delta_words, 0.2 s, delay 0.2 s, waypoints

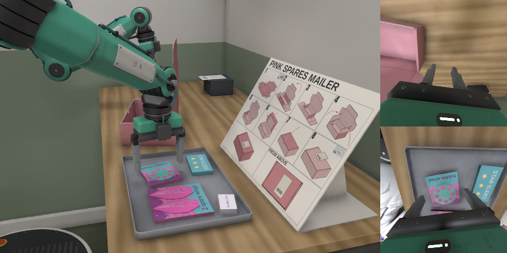R -79 392 768, -1 100 0, 90 1 44, 101. L -141 281 1307, 18 98 0, 1 -1 100, 41. Base. Camera 436, 0 36 93, 100 0 0

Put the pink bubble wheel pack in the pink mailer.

R down 28 away 1 ccw 1 L right 1 away 1 tipright 1 B500499500
